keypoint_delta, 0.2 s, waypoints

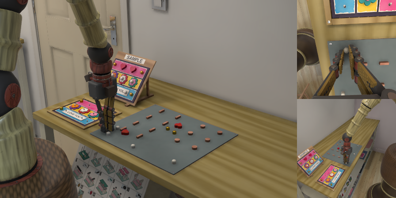R -173 695 1405, 0 100 1, 70 -1 71, 13. Base. Camera 716, -1 39 92, 100 3 0

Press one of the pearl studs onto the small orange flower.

R499487501510500509492500490 B500500500
